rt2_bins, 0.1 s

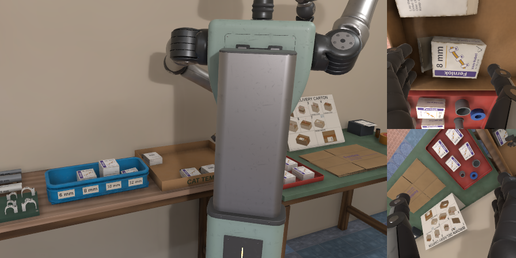R 536 -162 1292, 0 0 -100, 0 100 0, 126, tips 0 -75 145, 23 74 147, 0 74 147, -23 74 147. L 453 120 857, 3 2 -100, 81 58 4, 113, tips 0 66 145, 23 -65 147, 0 -65 147, -23 -65 147. Base. Camera -1098 -35 1488, 93 19 -30, 21 -98 2

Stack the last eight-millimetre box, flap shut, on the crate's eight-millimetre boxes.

0 128 128 128 128 128 128 0 128 128 128 128 128 128 128 128 128 128 128 128 128 128 121 128 128 128 28 128 127 128 128 128 128 128 128 128 128 128 128 128 128 128
